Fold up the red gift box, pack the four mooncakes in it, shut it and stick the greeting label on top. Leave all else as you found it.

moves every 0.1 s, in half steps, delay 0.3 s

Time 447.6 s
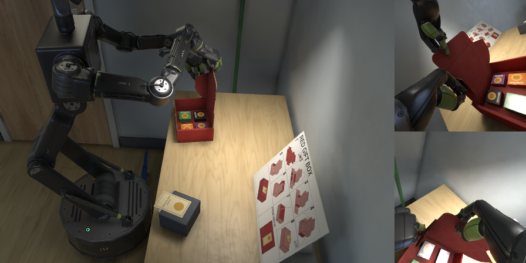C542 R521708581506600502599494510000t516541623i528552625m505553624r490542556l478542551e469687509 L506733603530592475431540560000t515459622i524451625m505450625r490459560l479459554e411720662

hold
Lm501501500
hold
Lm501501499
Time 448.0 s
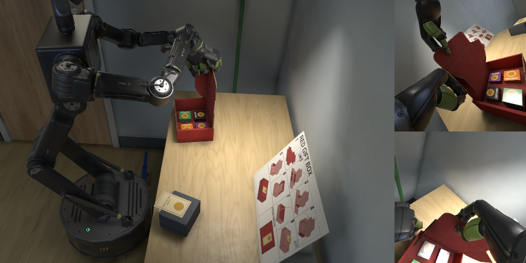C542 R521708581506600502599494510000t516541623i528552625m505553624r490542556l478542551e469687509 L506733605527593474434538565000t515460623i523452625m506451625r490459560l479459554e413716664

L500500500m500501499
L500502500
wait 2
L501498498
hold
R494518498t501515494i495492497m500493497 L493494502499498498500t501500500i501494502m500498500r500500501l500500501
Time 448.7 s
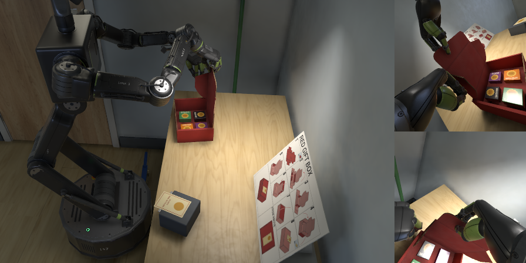C542 R521708581506600502599494510000t516541623i528552625m505553624r490542556l478542551e469687509 L506733605527593474434538565000t515460623i523452625m506451625r490459560l479459554e413717664

R492510498498498501500t499500500i500499500m500499500 L483484510497492495500t500510501i503486502m501488501r500500502l500500502
R492496498498500499500t500498500i501502500m500502500 L473474515493488494500t500521501i503477502m500480501r500502504
R493478496501500498500t500496500i501504500m500504500 L465470519492486492500t500522501i501477501m500478501l500500502
R492452492t500490500i501512500m500512500r500499502l500499501 L464466519493484490500m500484500r500501503
R493426481501498496500t500487501i498515500m501512501r501497503l501497503 L465460513494482492500i498490498l500500502
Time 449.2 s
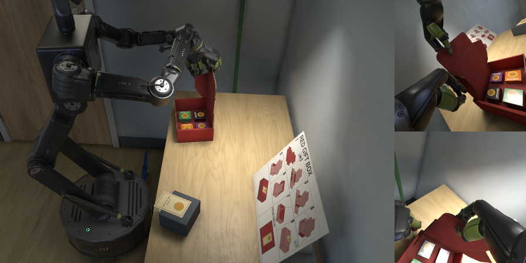C542 R521708581506600501599494510000t515539623i529554626m505554624r490542556l478542551e469687509 L503730607531591473432541560013t515469623i526440628m506440626r490459562l479460556e408716667

R493430459502490494500t500492501i496509500m501508501r500499506l500499504e509468461 L477452502495478496500t500502500i499497498r500500502
R489454426502482492500r500499504l500499503 L494442490500474500500r500500501l500501501
R492480396505476491500r500500503l501500506 L510432478503470505500l500501501
R491500377505470491500i499499499r500500502 L520422472504466509500t500499501i499501500
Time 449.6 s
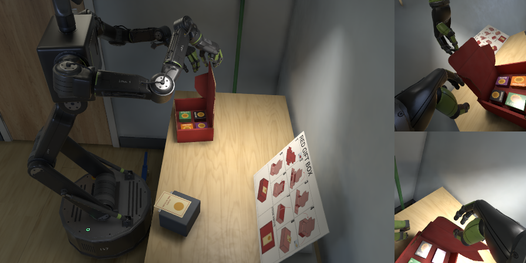C542 R519697578508600502599491512022t515528624i528566626m505565625r490540558l478540553e470683508 L497723611539588473428548550044t515483624i525424627m506425626r490460565l478460558e400715671

R489508370505468489500r500500502 L521420470504464509500
R486508371503468488500i499500500r500500502 L520420472504464509500
R488512378506468487500r500500502e430524364 L520426466504466509500
R492520388508464486500r500500502 L524438453505470512500
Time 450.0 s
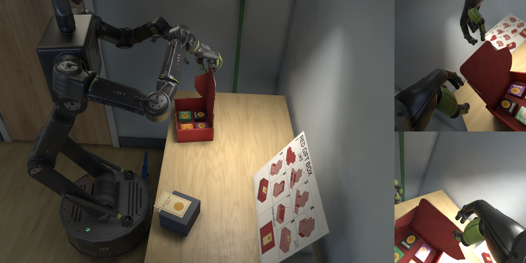C542 R517694552516598507593483533024t515528624i524566625m506566625r490540563l479539559e465688476 L501706606540590485414543529044t515483624i524424626m506424626r490460566l478461559e414716663

R496534401513460483500 L528456431504476514500
R503546416518454480500 L534476410504482516500
R509552430520454481500 L536488400502486515500
R516554442517458482500 L534492401500488515500e563454408
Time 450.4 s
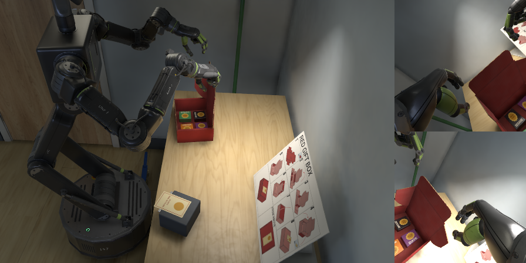C542 R516698531522596516580473553024t515528624i524567625m506566625r490540565l479540559e453692454 L505694598536593495407536511043t515483625i524424626m506424626r490460566l478461559e432711653

R525562455512460487500 L533494403500488515500e553436428
R541578474502462494500 L536494402500488515500e551410437
R550590491494462500500 L536496402500490515500e543400435
R552586500489464503500 L533502412500490516500e531406434
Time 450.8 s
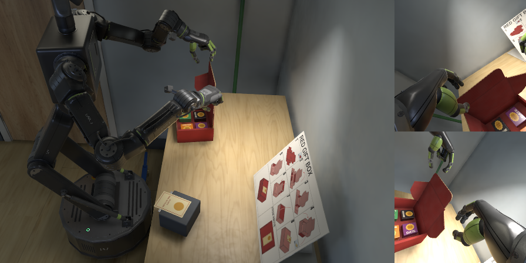C542 R520712515525589538552455573024t515528624i524567625m506566625r490540566l479540559e435699440 L514692574523597500403523499043t515483625i524424626m506424626r490460566l478461559e452697628

R543570504488472505500 L526506428498492514500e518434435
R522542504491484504500 L514514458499494510500e507472454
R506516502494492500500 L503514482498498506500e502492478
R498504501 L497506497e502496494
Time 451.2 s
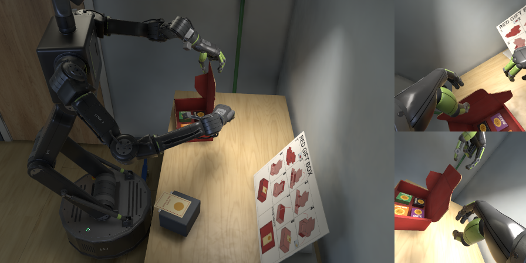C542 R530728514514591538534459585024t515528624i524567625m506566625r490540566l479540559e444704452 L521692556512599502401512492043t515483625i524424626m506424626r490460566l478461559e459681618

hold
hold
L499500502499500502500
hold
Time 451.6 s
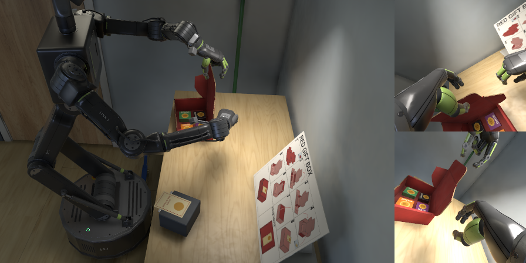C542 R532733514511593536529462588024t515528624i524567625m506566625r490540566l479540559e450704458 L522695552508600501401508490043t515483625i524424626m506424626r490460566l478461559e460677612

hold
R498496501
hold
L495496505
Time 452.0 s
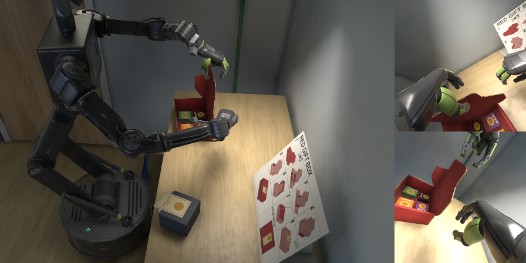C542 R532733514511593536529463588024t515528624i524567625m506566625r490540566l479540559e450704458 L522695552507600501401507490043t515483625i524424626m506424626r490460566l478461559e460677611

L495496505
hold
L497498503
hold
hold
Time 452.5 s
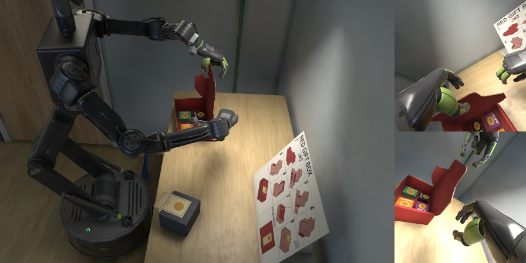C542 R532733513511593536529463588024t515528624i524567625m506566625r490540566l479540559e450704458 L522695552507600501401507490043t515483625i524424626m506424626r490460566l478461559e460677612

R498496508t500504500i500495500m501496500 L495514503499500498500t500494500i500506500m500506500
R496496513 L495532503
R497496518t500504500i500494500m500495500 L493542502501500498500i500506500m500506500
R497498520t500504500i500494500m500495500 L493542502501500496500t500495500i500507500m500506500
R495496519t500504500i500494500m500495500 L494536500499500496500t500495500i500506500m500506500
R495496517t500504500i500494500m500495500 L496526501t500495500i500507500m500506500
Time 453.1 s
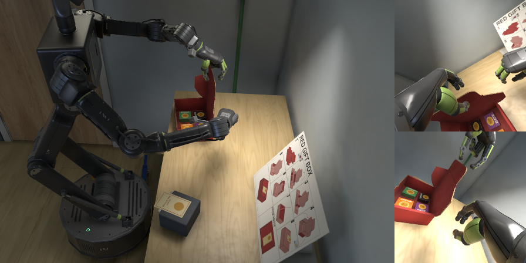C542 R532733515511593536529463588018t515530624i524563626m507563625r490540566l479540559e450704458 L522698552508600501401508490035t515479625i524429626m506429626r490460566l478461559e459679613

R495496517t500504500i500494500m500495500 L495512503t500494500i500507500m500506500
R497496520t499504500i500494500m500495500 Lt499494500i500507500m500506500
R497498520t499504500m500495500 Lt499494500i500507500m500506500
R496496522t500504500m500496500 Lt500494499i500507499m500506499
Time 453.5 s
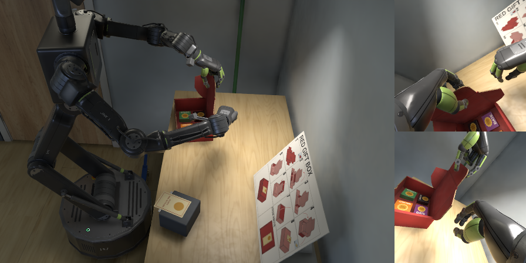C542 R532732518511593536529463588007t516535624i524556626m506558625r490540566l479540559e450704459 L521707552510599501401510490022t516473625i524436626m506436626r490460566l478461559e458685614

R497496526t500504500 Lt500494499i500507499m500506499
R498498531t500503499i499498499m500498499 L498498501t500494500m500506500
R498498531t501513495i498493497m499493497r500500498l500500499 L499498502t500496500
R499496527t503522490i497489495m499489494r500500497l500500497 L503500503499500502500t501496499i499503499m500501499
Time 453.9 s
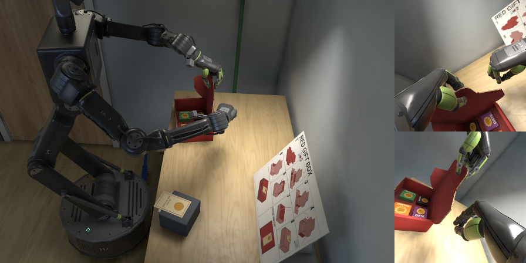C542 R531732523511593536529463588000t515540624i524551626m506551625r490540566l479540559e451705461 L521707552510599501401510490005t515465624i524445626m506444625r490460566l478461559e458685615

R497496518500498500500t502516494i498492497m499492496r500500497l501500497 L510504503500500506500t502484493i497509496m499506495r500499498l501500499
R495498509t501506498i499497499m499497499r500500497 L513510504500500508500t503473486i496514493m499511492r500500497l501500497
R497500503501496498500t500501500i499500500m498500500r500500497l501500498 L510518503498500506500t504471485i496516492m499513492
R494500500t500501499l500500498 L501524502i496516493r500500497
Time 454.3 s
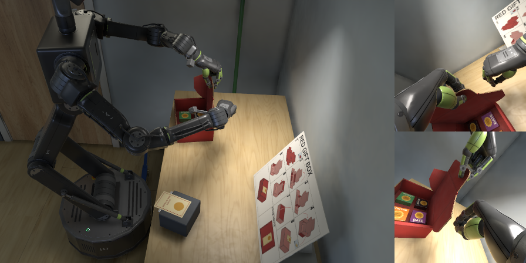C542 R532732528511593536529463588000t515543623i524549625m507549625r490540564l479540558e452705463 L522707552510600501401510490000t515463625i524448626m507448626r490460566l478461559e458685614

R484500498500498500500r500501498l500500498 L497528503m499512494r500500497l500500498
R474498497l500501499 L496530505r500500497l500500498
R463498500 L497530503i494514493r500500497l500499498
R451498503500504500500r500501500 L498530501
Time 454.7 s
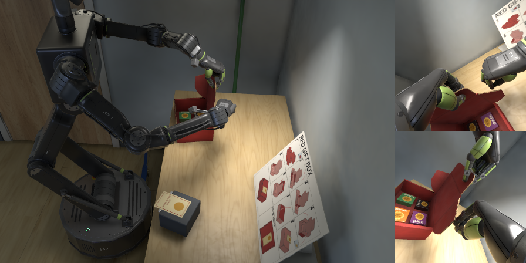C542 R531732529511593536527462589000t515542624i524550626m506550625r490540561l479540555e453706464 L524708552507600500401507490000t514460623i522449625m502449623r490460563l479461556e458685613

R447498512500512500500m500499499 Li495515493r500499497l500499498
R448498523499520502500t500503500i500498499m500498499l500500501e460500456
R452498537500530500500t501503499r499500501
R460498545502538499500t501503499 Lt506474488i500517492r499499499l500499498
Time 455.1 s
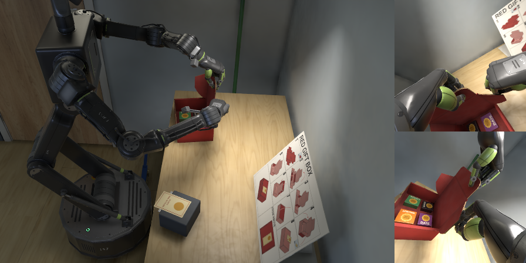C542 R523732529512593536528462588000t515541623i524550626m506550625r490541560l479541554e447708458 L524708552507600499401507490000t513460622i521448625m501448624r491460559l479460554e458685613

R471498546507540498500
R482498543510542494500
R490498545511542491500 L497528503501500504500r500498499
R496498545511542489500
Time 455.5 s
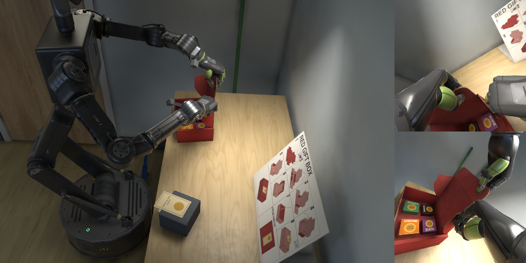C542 R513733536521592533549461578000t515541624i524550625m506549625r490541561l479541555e439708450 L524709552507600500401507490000t513459622i522448626m501447624r490459557l478459551e458685613

R505498541510542486500 L495528503
R512500539508542486500
R521502537507542490500
R525502536505538491500
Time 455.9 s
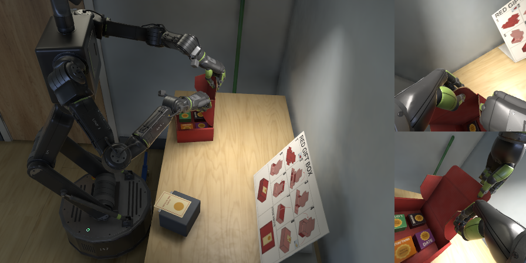C542 R511732544535588532566453559000t515541624i524550625m506548625r490541561l478541555e435718455 L524709552507600500401507490000t514459622i524448626m501447624r490457556l478458551e458685613

R522500527502526494500
R511500513
R500500494498496501500
R489500478496484505500
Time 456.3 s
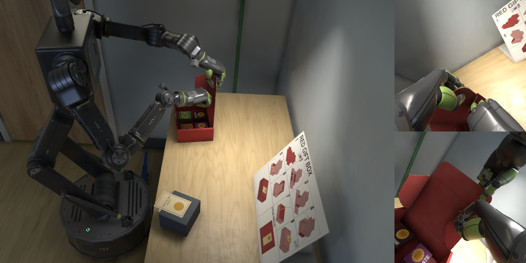C542 R516732551551582525575443534000t515541624i524550625m506548624r490541561l478541555e429734474 L524709552507600500401507490000t514459622i524448626m501447624r490457556l478458551e458685613

R482498460493470509500
R477498448491458510500
R487498444490454512500
R499498446490456514500e534384401
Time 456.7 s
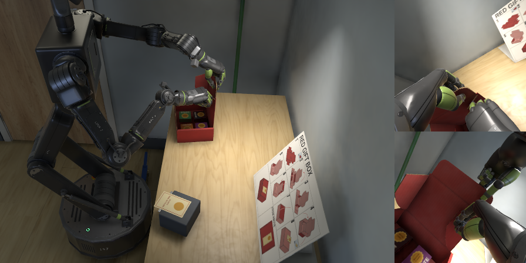C542 R515732550550583525575444535000t515541624i524550625m506548624r490541561l478541555e429734473 L524709552507600500401507491000t514459622i524448626m501448624r490457556l478458551e458685613

R512496451490458512500
R519496453491462510500e525424461
R524496459494464507500e517466490
R526496474504460501500e516504517
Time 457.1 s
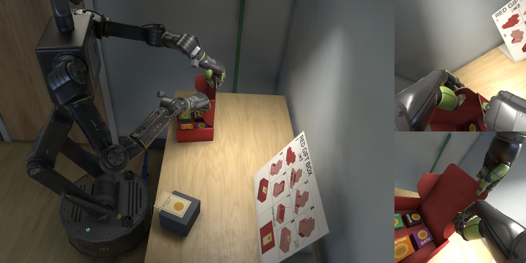C542 R511733539534589531564454561000t515541624i524550625m506549625r490541561l478541555e434714450 L524709552507600500401507490000t514459622i524448626m501448624r490457556l478458551e458685613

R531492486513456497500e521524537
R533494493520454495500
R536494498523452492500
R537494508519460491500
